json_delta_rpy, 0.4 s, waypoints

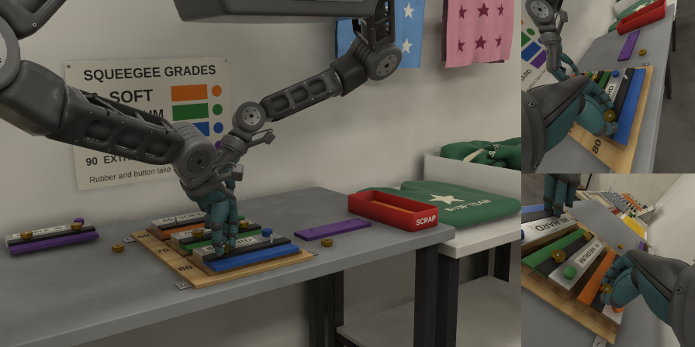R 280 -35 901, -1 0 -100, -1 100 0, 17, tips 14 30 124, 24 61 126, 7 63 125, -10 42 57. L 60 86 901, 0 0 -100, -65 76 0, 30, tips 15 -25 124, 24 -70 126, 7 -69 126, -10 -40 65. Base. Camera -773 578 1236, 80 -56 -21, -58 -82 -3

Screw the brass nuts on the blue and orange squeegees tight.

{"right": {"position": {"x": 0.1, "y": 0.5, "z": -0.1}, "rotation": {"roll": -0.2, "pitch": -0.4, "yaw": -43.0}, "grip": 0.02, "thumb": {"thumb_x": 1.4, "thumb_y": 10.1, "thumb_z": -2.7}, "index": {"index_x": -1.0, "index_y": -4.7, "index_z": -1.3}, "middle": {"middle_x": -0.4, "middle_y": -5.9, "middle_z": -2.1}, "ring": {"ring_x": 0.0, "ring_y": 0.0, "ring_z": -0.1}}, "left": {"position": {"x": 0.4, "y": -0.6, "z": -0.3}, "rotation": {"roll": 0.4, "pitch": -0.4, "yaw": 44.0}, "grip": 0.28, "thumb": {"thumb_x": -0.1, "thumb_y": -2.1, "thumb_z": 0.5}, "index": {"index_x": 0.0, "index_y": 3.0, "index_z": 0.0}, "middle": {"middle_x": 0.0, "middle_y": 2.9, "middle_z": 0.0}, "ring": {"ring_x": 0.0, "ring_y": 0.0, "ring_z": 0.8}}, "base": {"forward": 0.0, "left": -0.1, "turn_left": 0.0}}
